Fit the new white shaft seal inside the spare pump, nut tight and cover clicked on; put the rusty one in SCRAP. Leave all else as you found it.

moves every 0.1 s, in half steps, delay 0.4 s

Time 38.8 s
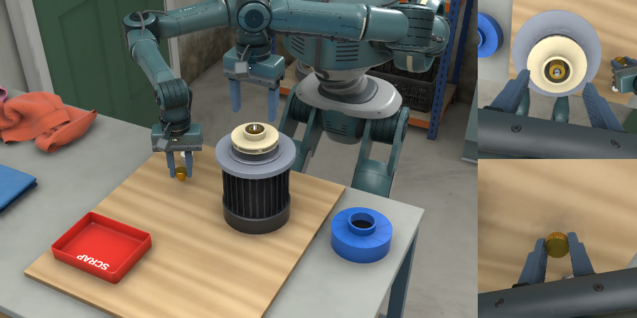C536 R461724540500600500400500503028e437663610 L505669515500600500412500548070e579627522

hold
hold
hold
hold
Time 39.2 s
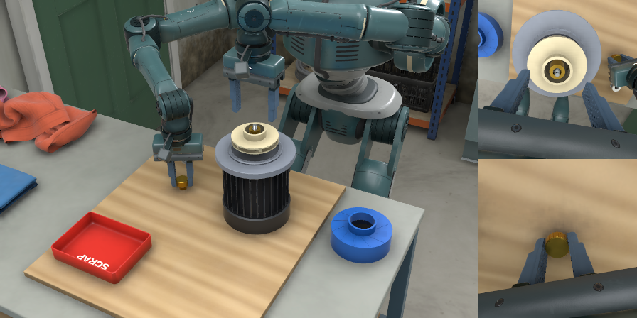C536 R461729539500600500400500503028e437666610 L505669515500600500412500548070e579627522

R500502500500502500524 L500514498
R500500500 L499530496500500500495
R500500500500500500500 L498542498
R500494500 L500544500500500500491
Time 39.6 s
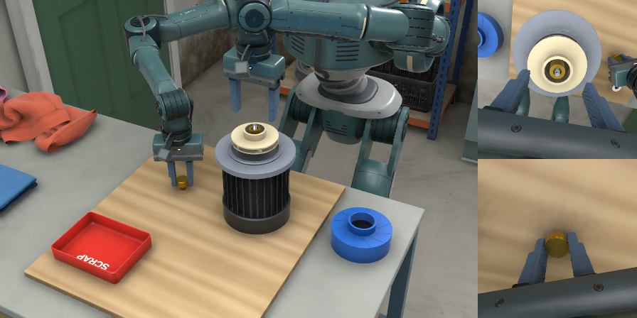C536 R461729539500600500400500503028e437666610 L505669515500600500412500548070e579627522

R500472500 L500534500
R500448500 L500522500500500500460
R500434500 L500510500500500500460
R500434500 L500504500500500500460
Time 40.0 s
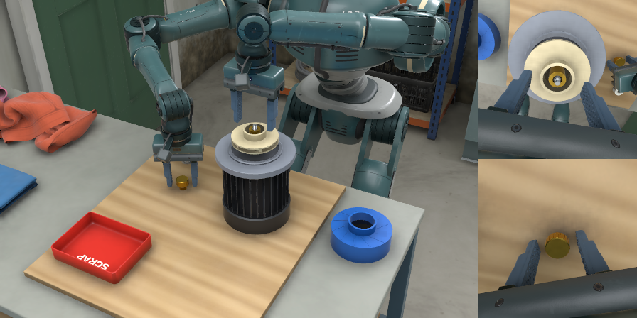C536 R461729539500600500400500504051e437666610 L505676515500600500412500548061e580629521

R500448500 L500502500500500500490
R500468500 L500502500500500498490
R500488500 L500502500500500498490
L500502500500500500500
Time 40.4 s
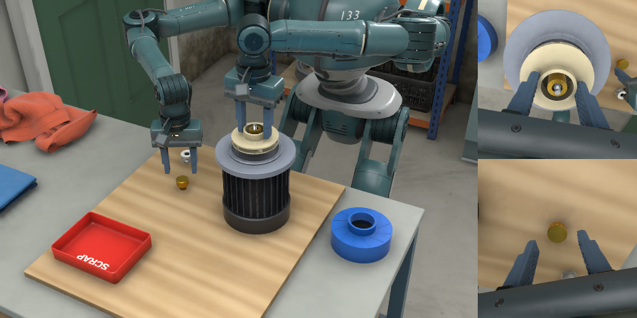C536 R461718539500600500400500503052e437662610 L505680515500600500412500548048e580632520

R500500500
hold
hold
hold
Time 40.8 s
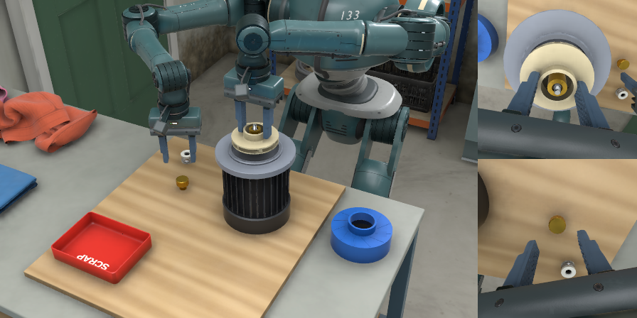C536 R461712540500600500400500503052e437659610 L505680515500600500412500548047e580632520

L500484500
R500496498 L500464500
R498476498496504501500 L500442500
R500450498493508505500 L506434499
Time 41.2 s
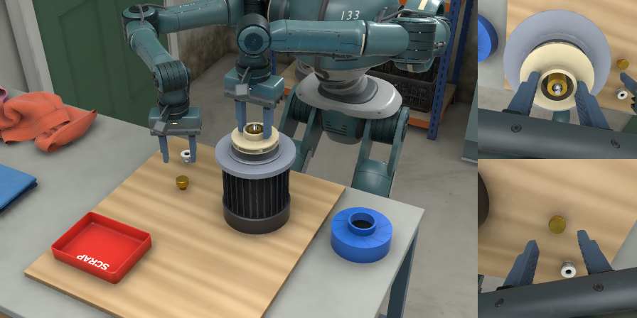C536 R461712540500600500400500503052e437659610 L505680515500600500412500548047e580632520

R505422495489514506500 L531444486
R515400487482518507500e504452503 L559458469
R532396480480520508500e509448494 L582478455
R548402475480520508500e519452477 L591494452
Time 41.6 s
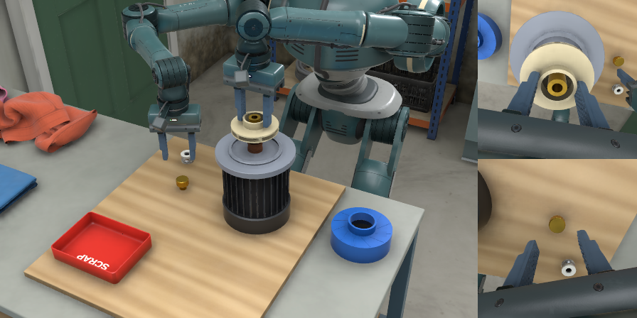C536 R461710539500600499400500505052e437658611 L505673515500600500412500548047e579629521

R561416467480520506500e527454464 L593504449
R575428461481520504500 L593506449
R584440457481520504500 L595504451e581508491
R590450454481518504500 L595504451e578508497
